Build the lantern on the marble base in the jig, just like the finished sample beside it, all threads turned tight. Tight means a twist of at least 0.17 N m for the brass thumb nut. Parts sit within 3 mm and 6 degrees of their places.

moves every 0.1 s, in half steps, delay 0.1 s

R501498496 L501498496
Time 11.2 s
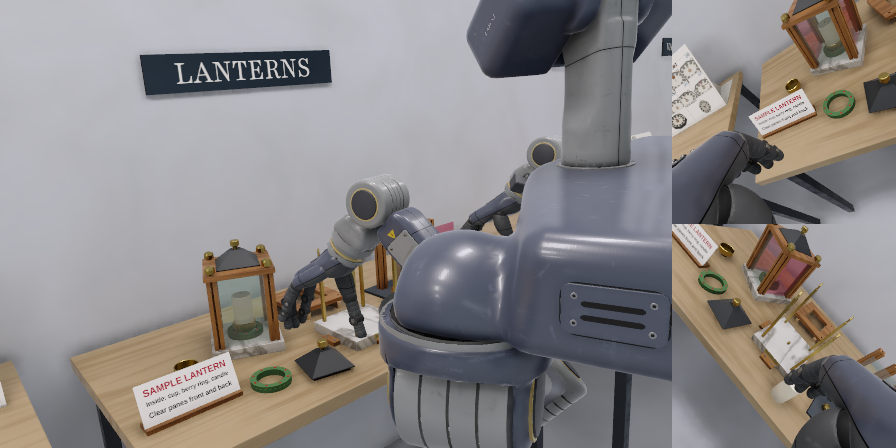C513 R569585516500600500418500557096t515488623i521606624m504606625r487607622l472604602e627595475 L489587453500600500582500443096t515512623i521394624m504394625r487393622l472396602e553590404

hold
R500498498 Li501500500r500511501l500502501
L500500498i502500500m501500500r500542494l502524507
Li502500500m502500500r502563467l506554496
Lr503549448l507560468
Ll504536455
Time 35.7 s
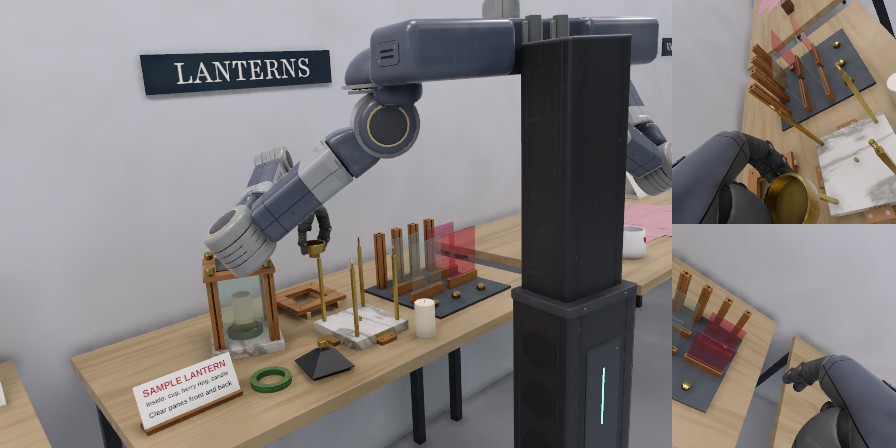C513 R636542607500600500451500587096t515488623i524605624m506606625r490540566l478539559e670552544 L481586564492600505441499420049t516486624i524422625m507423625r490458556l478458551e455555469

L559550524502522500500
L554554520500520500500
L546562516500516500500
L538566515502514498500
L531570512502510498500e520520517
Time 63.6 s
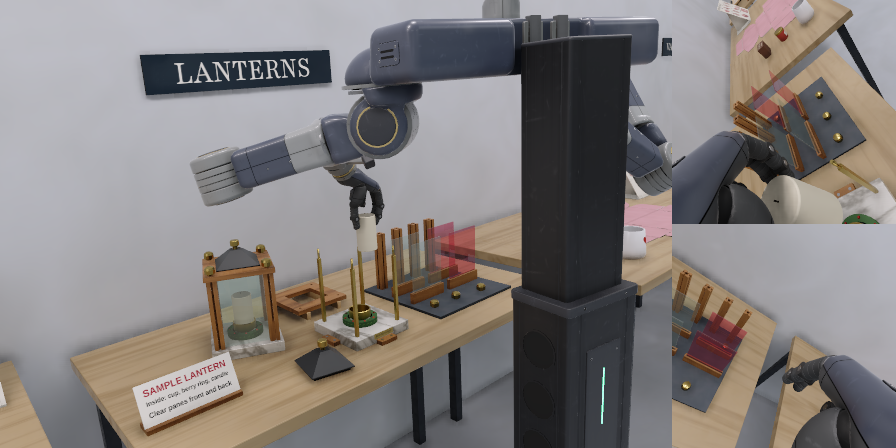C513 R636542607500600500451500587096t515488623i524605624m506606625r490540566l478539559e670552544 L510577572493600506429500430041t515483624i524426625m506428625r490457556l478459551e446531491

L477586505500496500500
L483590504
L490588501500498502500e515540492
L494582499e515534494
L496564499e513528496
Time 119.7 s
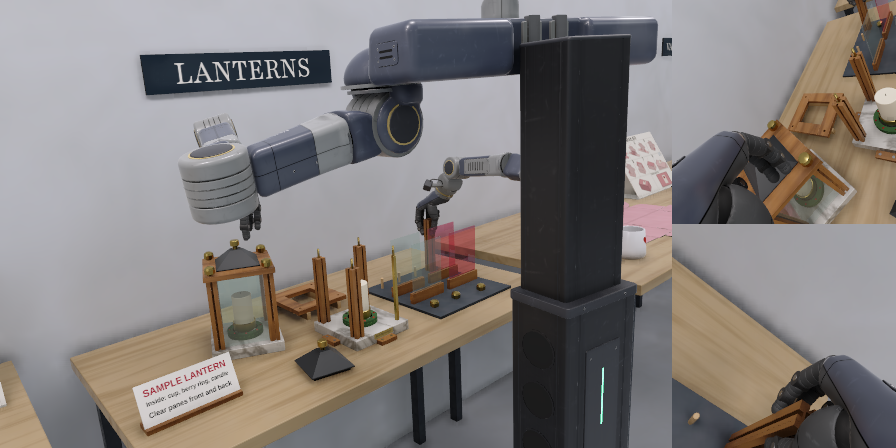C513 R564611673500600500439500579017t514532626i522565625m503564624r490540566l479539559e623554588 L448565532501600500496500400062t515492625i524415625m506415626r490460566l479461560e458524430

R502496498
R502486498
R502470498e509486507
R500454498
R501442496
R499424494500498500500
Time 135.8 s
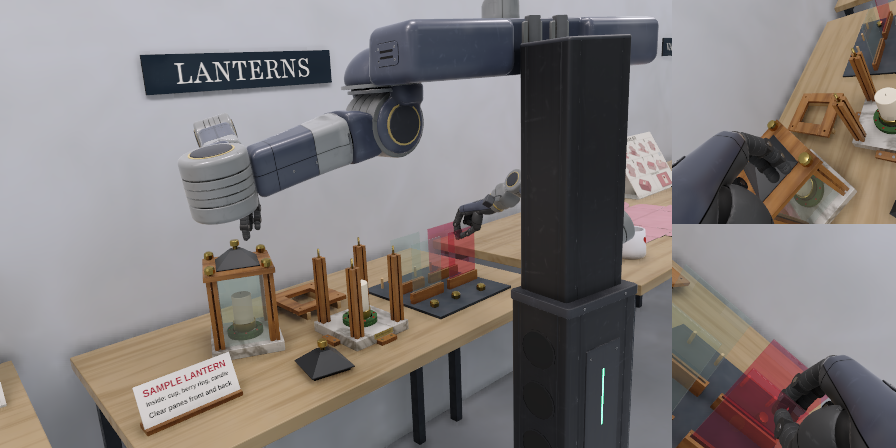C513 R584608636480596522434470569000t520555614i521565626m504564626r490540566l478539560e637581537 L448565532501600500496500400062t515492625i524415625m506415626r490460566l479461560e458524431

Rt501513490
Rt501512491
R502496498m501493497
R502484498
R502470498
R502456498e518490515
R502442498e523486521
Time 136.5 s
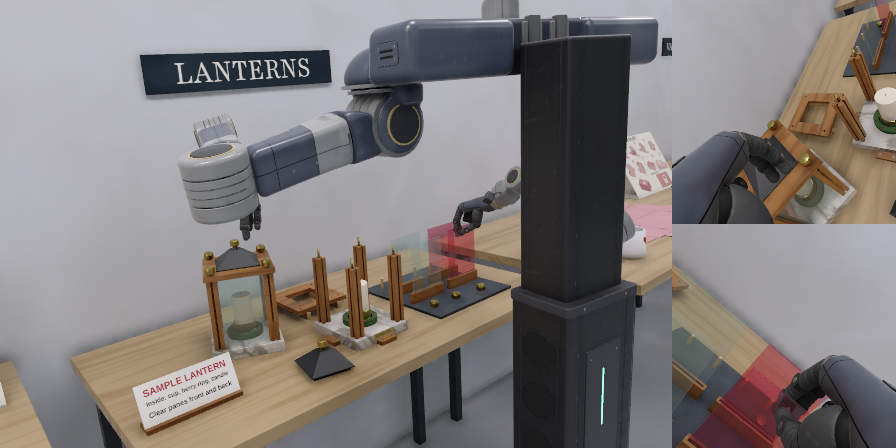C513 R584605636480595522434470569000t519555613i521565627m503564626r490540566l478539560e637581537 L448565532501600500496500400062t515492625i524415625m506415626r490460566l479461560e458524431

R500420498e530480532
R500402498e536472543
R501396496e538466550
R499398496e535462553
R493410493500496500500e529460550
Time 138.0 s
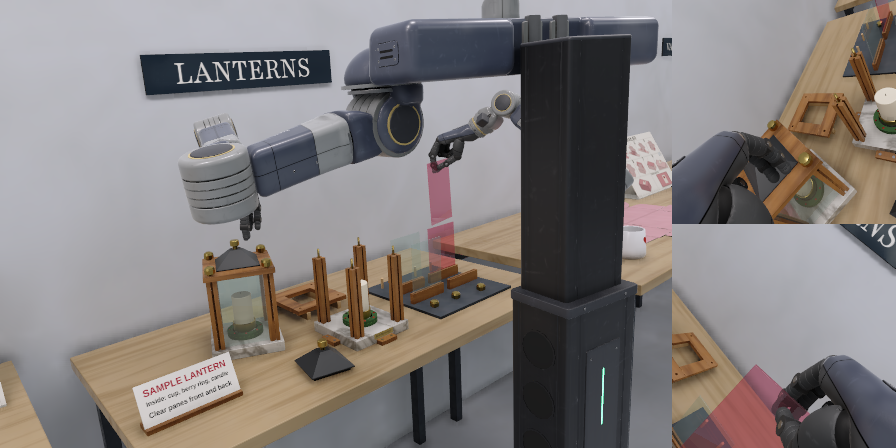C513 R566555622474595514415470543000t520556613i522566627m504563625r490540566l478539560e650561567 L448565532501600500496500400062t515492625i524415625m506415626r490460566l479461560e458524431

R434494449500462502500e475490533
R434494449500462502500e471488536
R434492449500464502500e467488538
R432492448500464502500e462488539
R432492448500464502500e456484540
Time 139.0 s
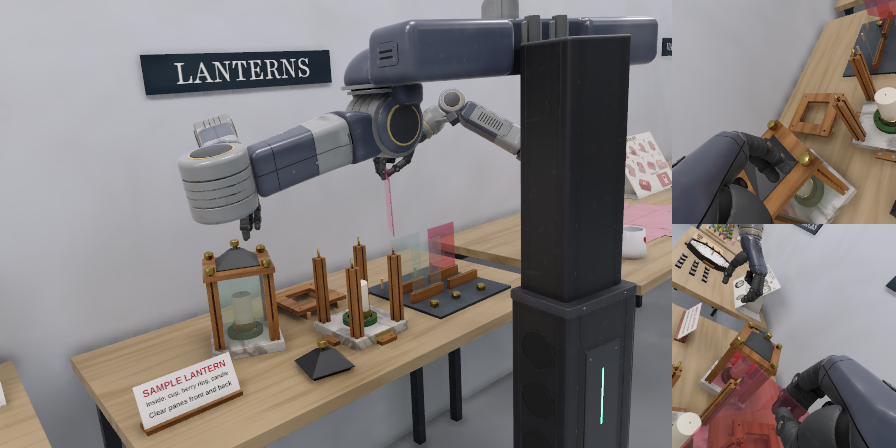C513 R528552593470595493408469477000t520556613i522566627m504563625r490540566l478539560e629553587 L448565532501600500496500400062t515492625i524415625m506415626r490460566l479461560e458524431

R434494451500464502500e428480526
R432492448500464502500e422478522
R432492448500464502500e417476517
R434494449500464502500e414478510
R436496451500464502500e413476504
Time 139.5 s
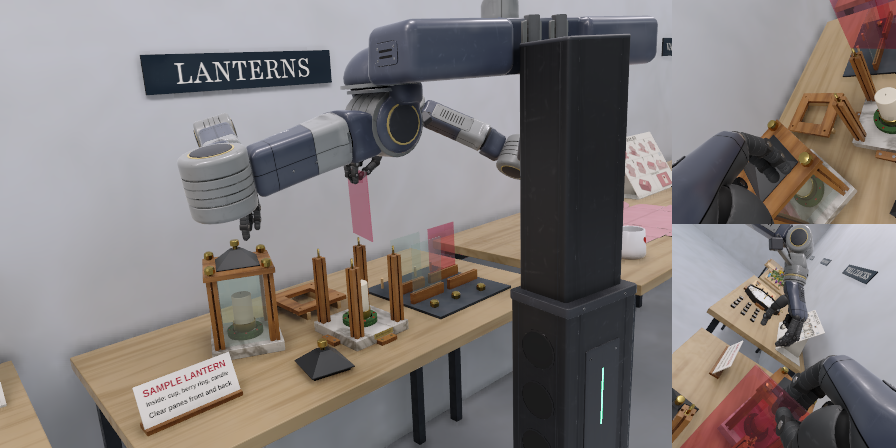C513 R508551579473595482422468447000t520556613i522566627m504563625r490540566l478539560e608546594 L448565532501600500496500400062t515492625i524415625m506415626r490460566l479461560e458524430

R440502453500466502500e418478497
R447508458500472502500e426482492
R468516471500482502500
R487522488500492502500
R500530498
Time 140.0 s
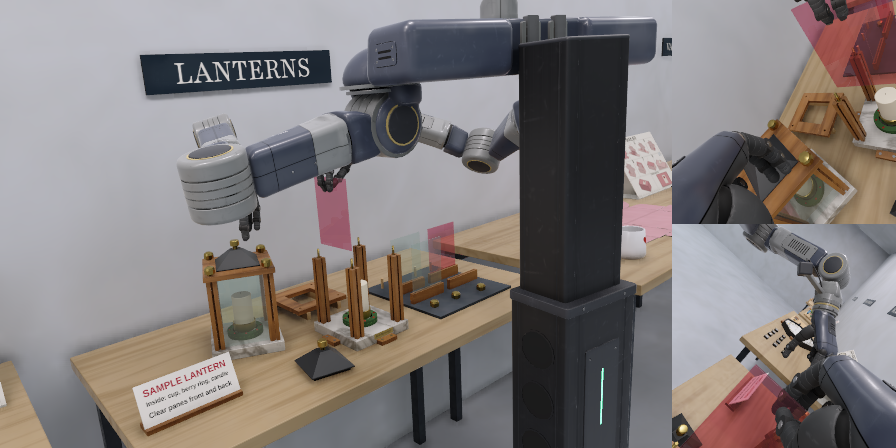C513 R493553567478594475440467427000t520556613i522566627m504563625r490540566l478539560e588541593 L448565532501600500496500400062t515492625i524415625m506415626r490460566l479461560e458524430

R504534499
R504522499500500500500
R504506499
hold
hold
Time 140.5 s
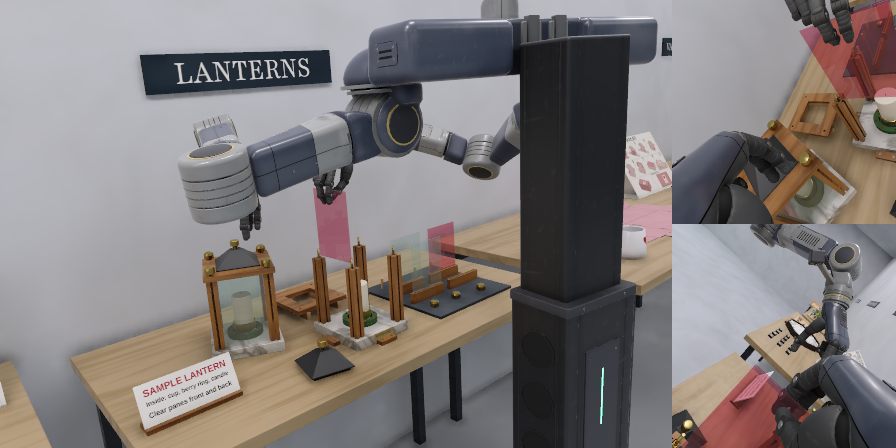C513 R492559567479594474441467426000t520556613i522566627m504563625r490540566l478539560e588545592 L448565532501600500496500400062t515492625i524415625m506415626r490460566l479461560e458524430

hold
hold
hold
R506496501
hold
hold
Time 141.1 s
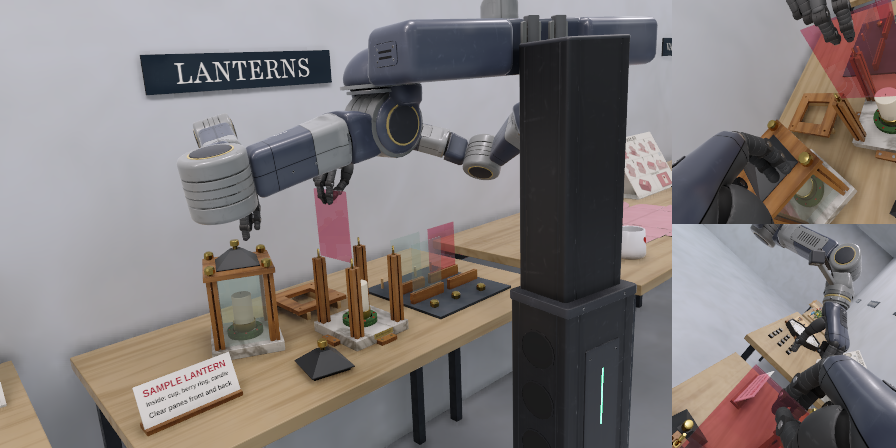C513 R493559567479594475441467426000t520556613i522566627m504563625r490540566l478539560e588545592 L448565532501600500496500400062t515492625i524415625m506415626r490460566l479461560e458524430

hold
R501502496500506502500
R501504494499510504500
hold
hold
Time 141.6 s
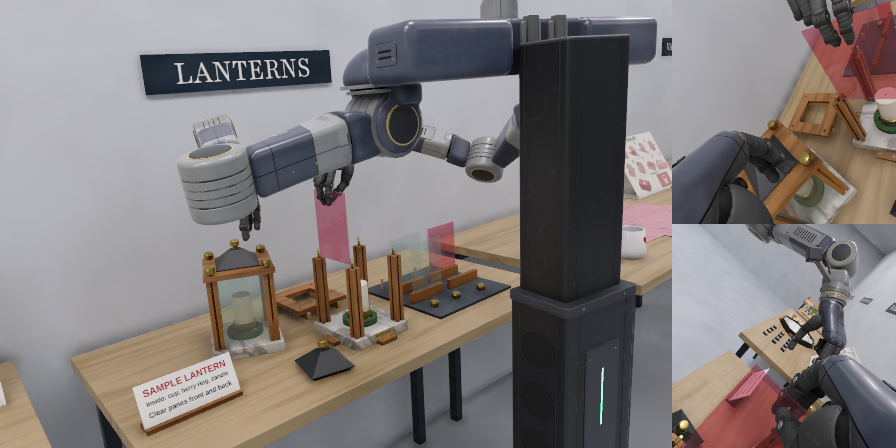C513 R492560567476594475438466429000t520556613i522566627m504563625r490540566l478539560e590546591 L448565532501600500496500400062t515492625i524415625m506415626r490460566l479461560e458524430

R502498498
hold
hold
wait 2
R504502501
R504504501
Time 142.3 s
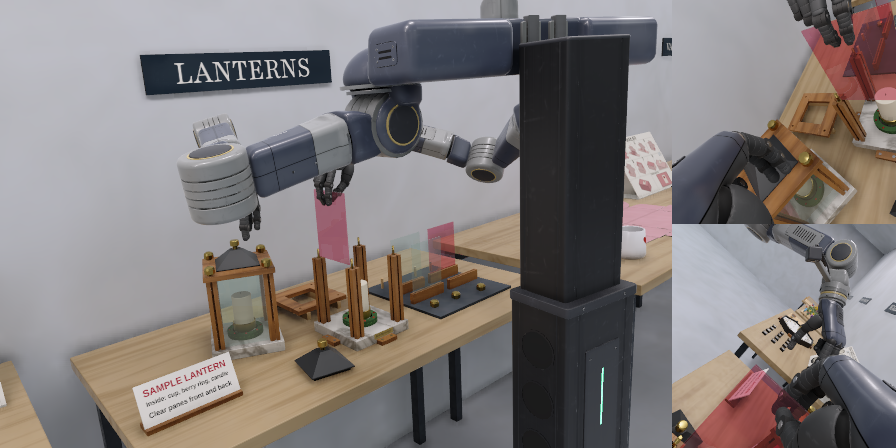C513 R492560567476594475438466429000t520556613i522566627m504563625r490540566l478539560e590547591 L448565532501600500496500400062t515492625i524415625m506415626r490460566l479461560e458524430

R504506499
R504508499
R504508499
R504506501
R504506501
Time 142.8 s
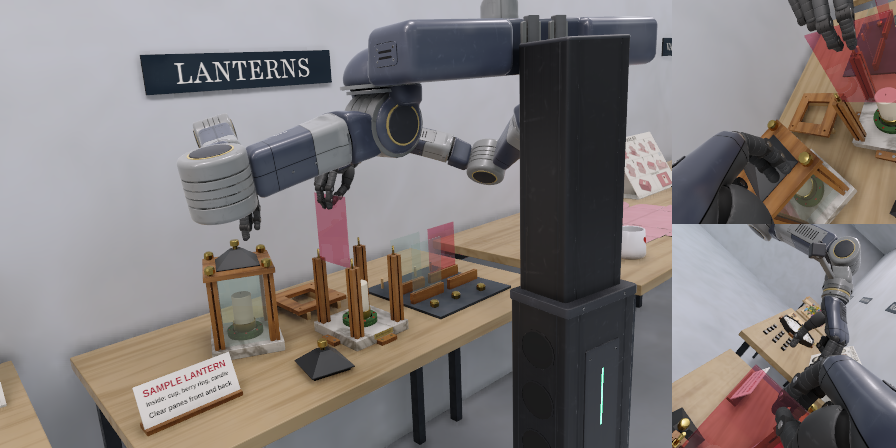C513 R492562567476594475439466429000t520556613i522566627m504563625r490540566l478539560e590548591 L448565532501600500496500400062t515492625i524415625m506415626r490460566l479461560e458524430

R504508499
R502508498
R502504498
hold
hold
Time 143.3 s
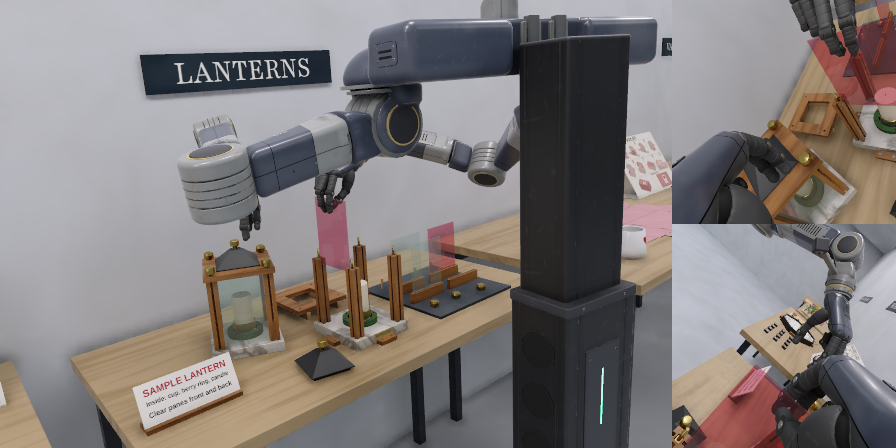C513 R492564567476594475438466429000t520556613i522566627m504563625r490540566l478539560e591549590 L448565532501600500496500400062t515492625i524415625m506415626r490460566l479461560e458524430

R504498499
hold
R504512499e504500501
R504536499500502500500e507512495
R504560501e508524487
R502572500e506530483
R502576498
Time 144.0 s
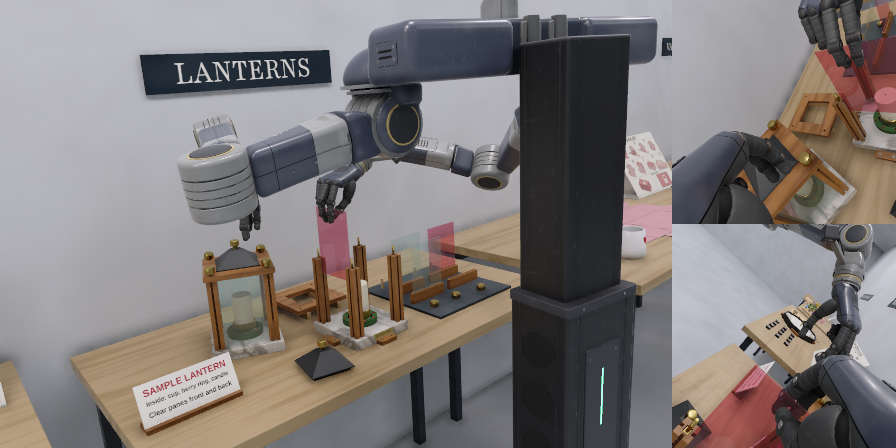C513 R493572567476594475438466430000t520556613i522566627m504563625r490540566l478539560e592552589 L448565532501600500496500400062t515492625i524415625m506415626r490460566l479461560e458524430

R504572499
R504564499
R504558499
R502552498
R502544500
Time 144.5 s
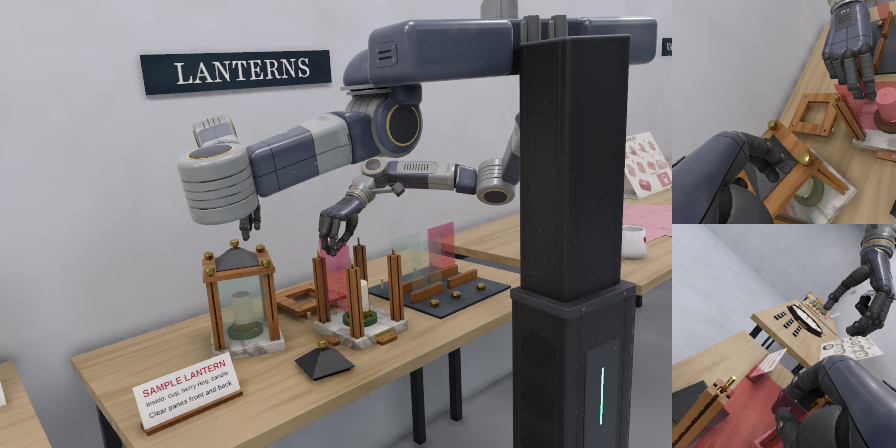C513 R493592567476594475438466430000t520556613i522566627m504563625r490540566l478539560e593560583 L448565532501600500496500400062t515492625i524415625m506415626r490460566l479461560e458524430

R502538500e499506494
R504530501e498502498
R504524499
R502518498
R502512498
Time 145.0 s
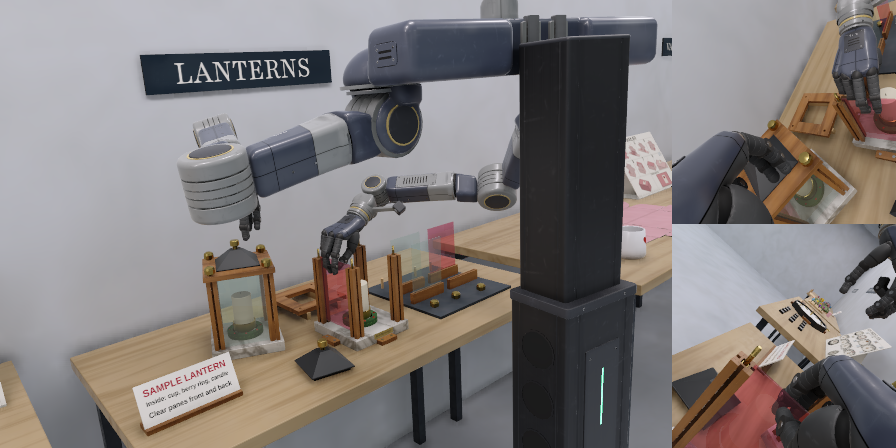C513 R493602567476594475438466430000t520556613i522566627m504563625r490540566l478539560e593562581 L448565532501600500496500400062t515492625i524415625m506415626r490460566l479461560e458524430

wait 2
Rt501509494i500493499m500498500
Rt500503498i500498500m500499500
Rt500499500i500501500m500501500
Rt500498500i500502499m500502499
Rt500497500i499503499m500503499
Rt500496501i499504500m500504500
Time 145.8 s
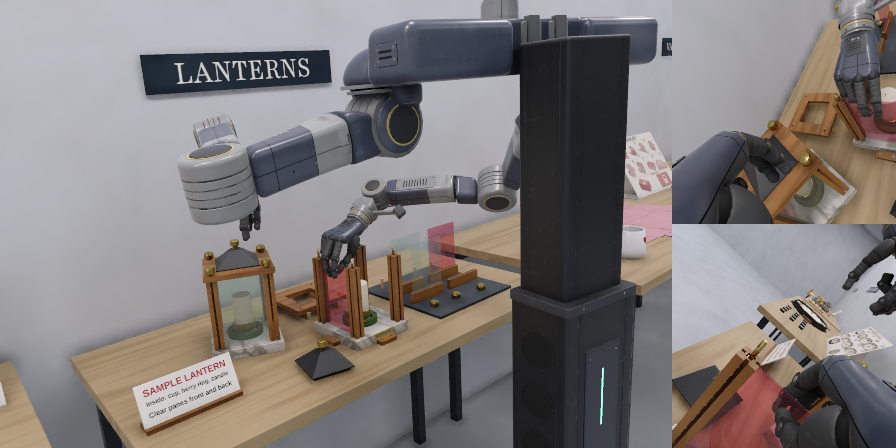C513 R493604567476594475438466430000t520554613i522568627m503565626r490540566l478539560e592563580 L448565532501600500496500400062t515492625i524415625m506415626r490460566l479461560e458524431

Rt498483507i501503500m501505500
R504496501t497479509i502500499m502502500
R504482501t497480508m502501500
R502466500t498487504
R502450498t498492502i501499500m501500500
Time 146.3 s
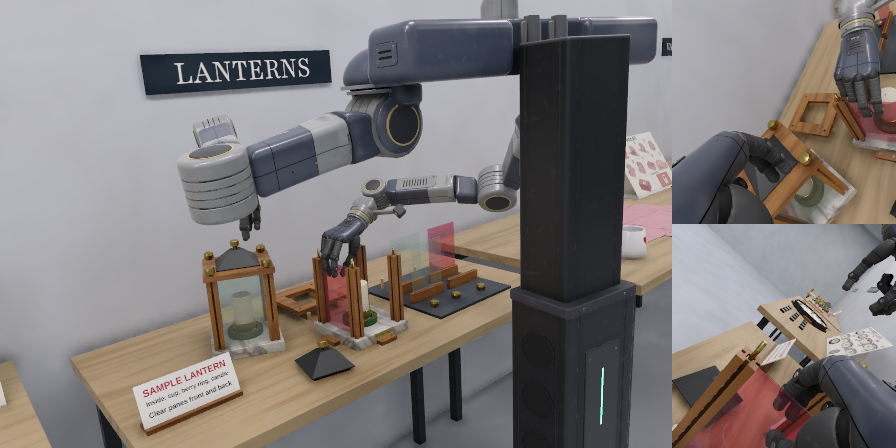C513 R493603567476594475438466430022t517533622i523570625m505569625r490540566l478539560e593563581 L448565532501600500496500400062t515492625i524415625m506415626r490460566l479461560e458524430

R504442501
R513454508500506500500
R524474519500512500500t500499500
R541486538500522500500e552508503
R557488554500530498500e573512500
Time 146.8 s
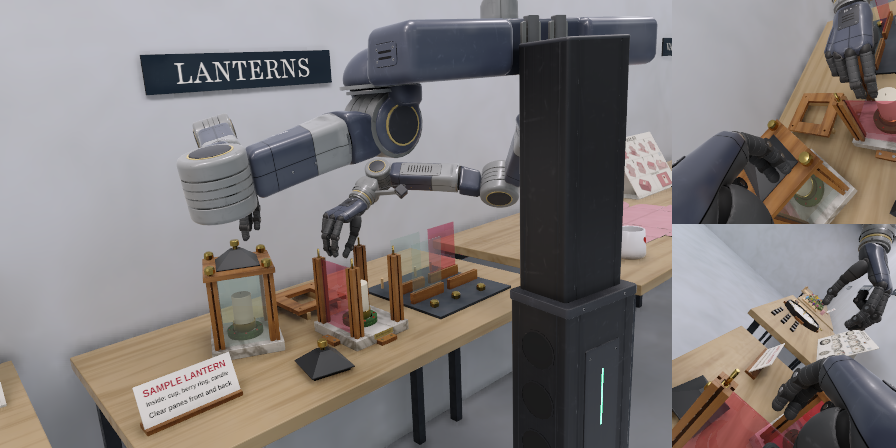C513 R495591569475594477435466432029t515525624i524569625m506569625r490540566l478539560e596561583 L448565532501600500496500400062t515492625i524415625m506415626r490460566l479461560e458524430

R564492561500536498500e576518488
R566496564500538500500e573522480
R566496564500538500500e568520475
R566498564500536498500e560516472
R564500563500536498500e552514471
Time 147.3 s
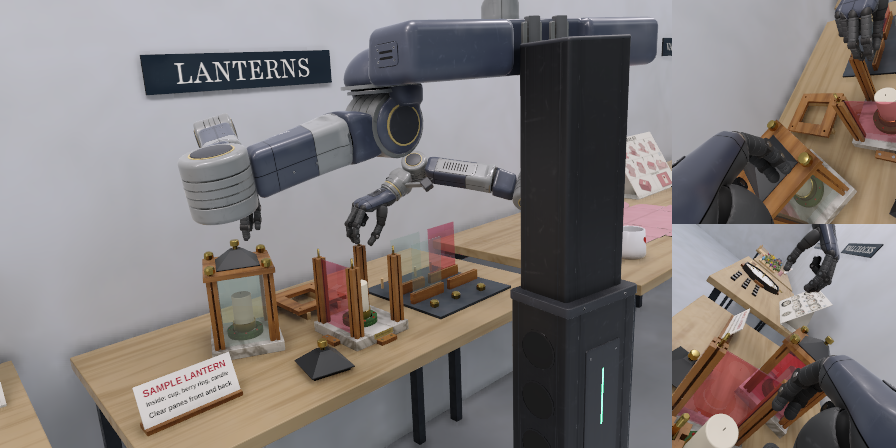C513 R511589586469594486416466458029t515525624i524569625m506569625r490540566l478539560e617566579 L448565532501600500496500400062t515492625i524415625m506415626r490460566l479461560e458525430

R564500563500536498500
R564500563500536498500
R564500565500538498500
R566500566500538498500
R564500563500536498500e532506474
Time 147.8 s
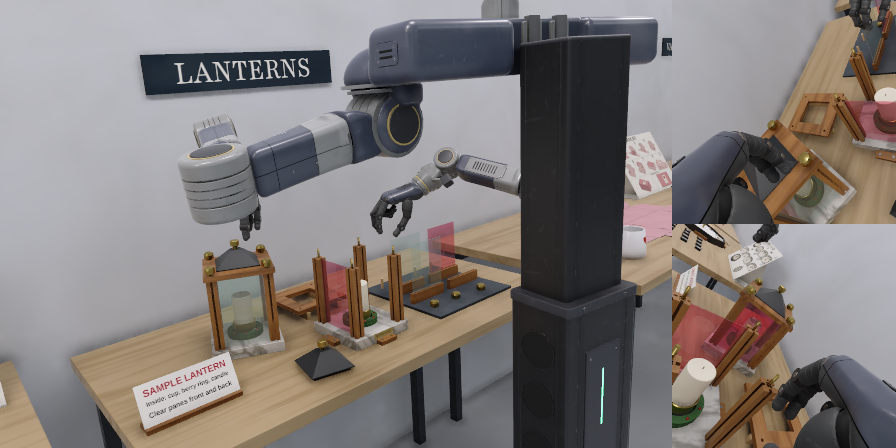C513 R528590605468595498406468490029t515525624i524569625m506569625r490540566l478539560e630571570 L448565532501600500496500400062t515492625i524415625m506415626r490460566l479461560e458524431

R564500563500536498500e527504478
R564500563500538498500e521504477
R564502563500538500500e517504480
R564502563500536498500
R562502565500538498500
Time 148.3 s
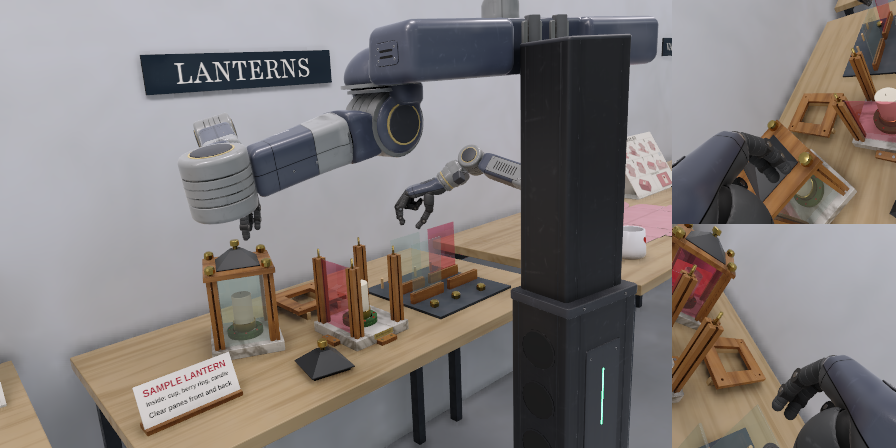C513 R546590623470595508408469524029t515525624i524569625m506569625r490540566l478539560e637572562 L448565532501600500496500400062t515492625i524415625m506415626r490460566l479461560e458524431

R562504565500538500500
R564506563498538500500
R562506561498536498500
R558506561500534498500e506496503
R553510554500532500500e506496503
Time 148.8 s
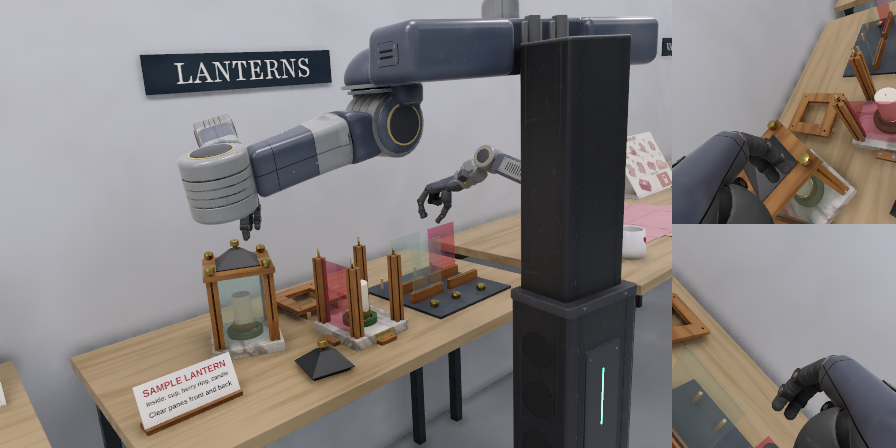C513 R563591642476595517422470555029t515525624i524569625m506569625r490540566l478539560e638573560 L448565532501600500496500400062t515492625i524415625m506415626r490460566l479461560e458524431

R541512540500524500500
R527514524500516498500
R513508510
hold
R500498498502500500500
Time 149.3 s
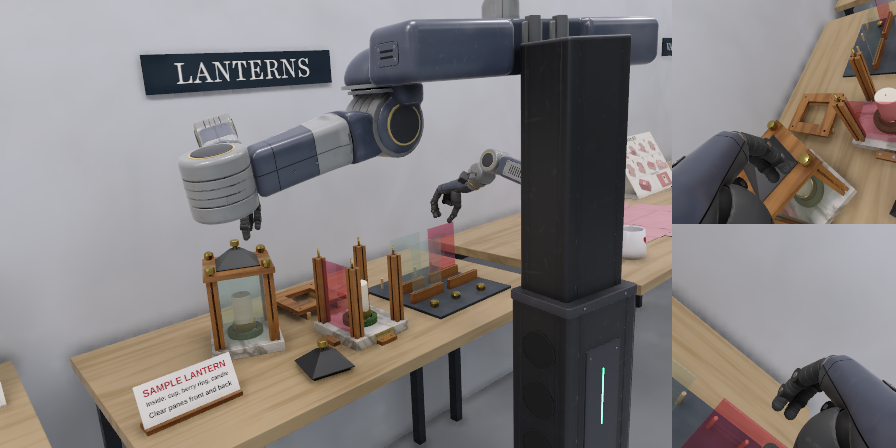C513 R572595652480596521434471570029t515525624i524569625m506569625r490540566l478539560e639573560 L448565532501600500496500400062t515492625i524415625m506415626r490460566l479461560e458524431

hold
R500504498
R498520500
R494538501
R496546499
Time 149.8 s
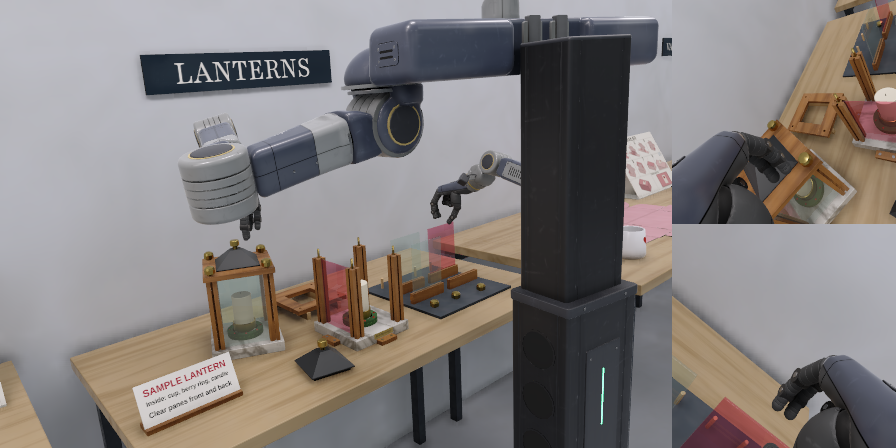C513 R572596652480596522434471570029t515525624i524569625m506569625r490540566l478539560e638574559 L448565532501600500496500400062t515492625i524415625m506415626r490460566l479461560e458524431

R500544498
R502534498
R502524498
R500512498
hold
